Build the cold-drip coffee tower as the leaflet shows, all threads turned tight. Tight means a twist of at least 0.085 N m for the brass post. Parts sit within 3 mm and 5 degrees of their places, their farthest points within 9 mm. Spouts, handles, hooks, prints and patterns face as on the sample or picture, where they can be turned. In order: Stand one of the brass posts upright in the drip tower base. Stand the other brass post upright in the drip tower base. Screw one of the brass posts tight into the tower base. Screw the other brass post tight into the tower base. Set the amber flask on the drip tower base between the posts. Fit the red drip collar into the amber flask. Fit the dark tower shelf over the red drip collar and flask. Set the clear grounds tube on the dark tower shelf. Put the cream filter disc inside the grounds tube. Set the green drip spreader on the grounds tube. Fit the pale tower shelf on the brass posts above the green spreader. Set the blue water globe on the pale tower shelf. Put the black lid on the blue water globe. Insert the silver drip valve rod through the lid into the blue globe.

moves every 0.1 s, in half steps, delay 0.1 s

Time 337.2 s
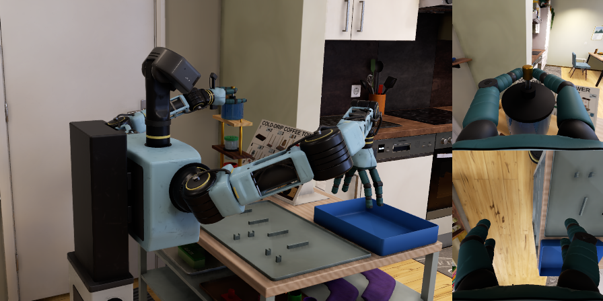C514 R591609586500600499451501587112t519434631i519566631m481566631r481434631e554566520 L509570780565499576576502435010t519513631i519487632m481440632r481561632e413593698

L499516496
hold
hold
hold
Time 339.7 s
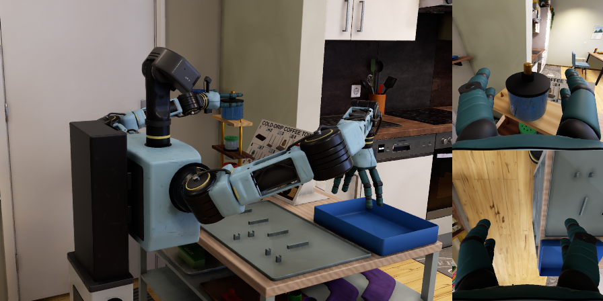C514 R591609586500600499451501587112t519434631i519566631m481566631r481434631e554566520 L503571773565499576576502435112t519566631i519434631m481435631r481566631e403591693

L441474428e435486456
L448478438
L462482450
L474486466
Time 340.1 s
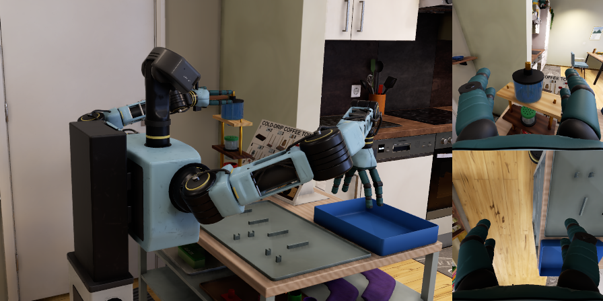C514 R591609586500600499451501587112t519434631i519566631m481566631r481434631e554566520 L493568762564499576576502436112t519566631i519434631m481435631r481566631e392588686

hold
hold
L497498495
hold
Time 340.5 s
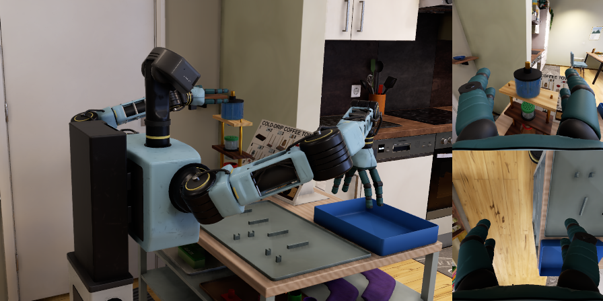C514 R591609586500600499451501587112t519434631i519566631m481566631r481434631e554566520 L490566758565499576576502435112t519566631i519434631m481435631r481566631e388588683

hold
hold
hold
hold
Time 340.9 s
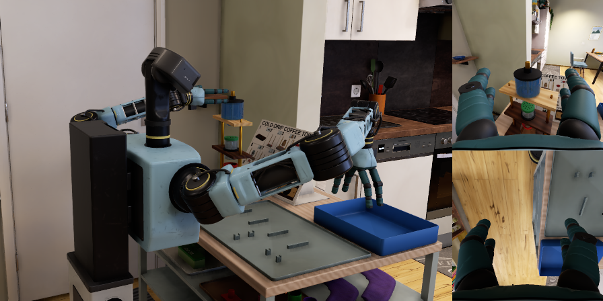C514 R591609586500600499451501587112t519434631i519566631m481566631r481434631e554566520 L490566757565500576576502435112t519566631i519434631m481435631r481566631e388588683

hold
hold
hold
hold
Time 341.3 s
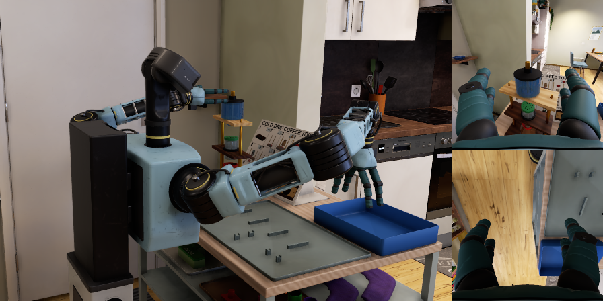C514 R591609586500600499451501587112t519434631i519566631m481566631r481434631e554566520 L490566757565500576576502435112t519566631i519434631m481435631r481566631e388588683

done
